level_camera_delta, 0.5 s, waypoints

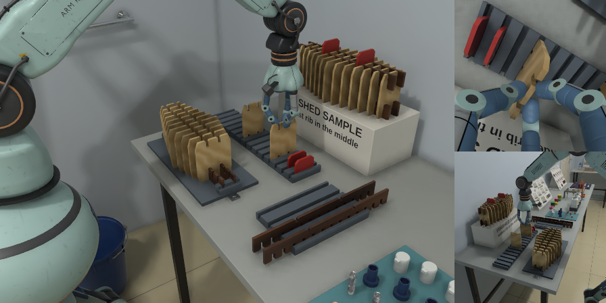R 115 461 906, 0 100 0, -51 0 86, 10, tips 0 -13 147, 12 7 147, -11 7 147. Base. Camera 579, -3 52 86, 100 5 0

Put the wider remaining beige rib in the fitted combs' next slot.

R500499500500500500491t500520489i478487484m523485484
